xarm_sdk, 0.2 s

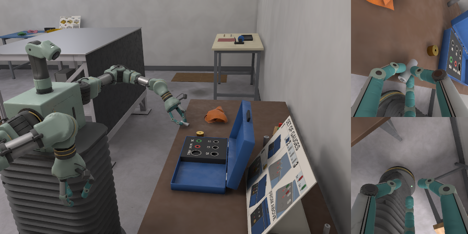R 337 -359 147, -1 0 -100, -82 -57 1, 39, tips 0 -28 146, 24 14 147, -24 14 147. L 496 467 39, 62 -33 -71, 63 -34 70, 14, tips 0 11 145, 16 -8 147, -15 -7 147. Base. Camera 845 -1013 735, -24 88 -40, 97 24 -4
right.set_servo_cartesian([337.4, -359.3, 146.8, 179.7, 0.3, -55.3])
right.set_gripper_position(233)
right.move_thumb(0.0, -27.6, 146.4)
right.move_index(23.7, 13.8, 146.8)
right.move_middle(-23.7, 13.8, 146.8)
left.set_servo_cartesian([496.5, 466.6, 38.8, 135.5, -0.1, 62.0])
left.set_gripper_position(82)
left.move_thumb(0.0, 10.6, 144.7)
left.move_index(16.3, -7.5, 146.8)
left.move_middle(-14.6, -6.9, 146.9)
base.move(0.0, 0.0, 0.0)

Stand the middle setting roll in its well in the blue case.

right.set_servo_cartesian([337.3, -359.6, 146.8, 179.7, 0.3, -55.3])
right.set_gripper_position(235)
right.move_thumb(0.0, -27.5, 146.4)
right.move_index(23.9, 14.1, 146.9)
right.move_middle(-23.9, 14.1, 146.9)
left.set_servo_cartesian([501.1, 465.9, 59.4, 141.8, -2.6, 56.9])
left.set_gripper_position(1)
left.move_thumb(0.0, 5.6, 141.7)
left.move_index(-0.7, -0.5, 137.7)
left.move_middle(2.4, -0.9, 137.9)
